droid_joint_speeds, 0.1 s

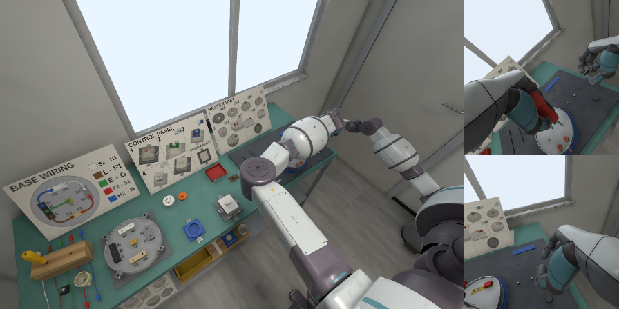R joints 7 48 17 100 60 -54 40, 643 -556 137, 34 54 -77, 85 -53 0, 6, tips 24 40 133, 27 77 135, 9 55 93. L joints 91 -5 -89 84 45 -78 72, 631 -371 219, 0 -1 -100, -94 35 -1, 36, tips 25 -28 153, 29 -86 155, 6 -83 154. Torso joints 552. Base. Camera 238 438 1034, 49 -39 -78, -58 -81 3

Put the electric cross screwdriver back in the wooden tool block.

[0.00, 0.00, 0.00, 0.00, 0.00, 0.00, 0.00, 0.95, 0.000, 0.000, 0.000, 0.000, 0.000, 0.000, 0.000, 0.000, 0.000, 0.01, 0.00, 0.01, 0.01, 0.01, -0.01, 0.00, 0.83, 0.000, 0.000, 0.000, 0.000, 0.000, 0.000, 0.000, 0.000, 0.000, 0.000, 0.000, 0.000, 0.00]
